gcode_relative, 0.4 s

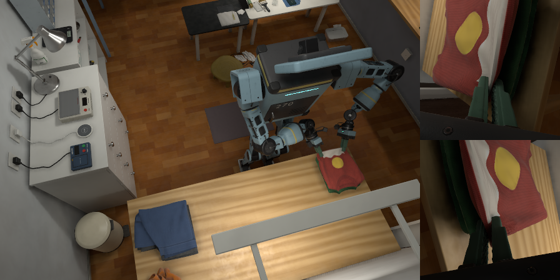R 294 178 847, 75 31 -58, 61 -1 79, 7. L 293 325 843, 75 -31 -59, -62 0 -79, 7. Base. Camera 781 -614 2414, -42 10 -90, 24 97 -1

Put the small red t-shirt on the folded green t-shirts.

T1 G91 G1 X2.0 Y-0.9 Z4.0 A0.0 B0.0 C0.0 S19.8
T2 G91 G1 X3.7 Y-0.2 Z5.0 A0.0 B0.1 C-0.5 S19.6
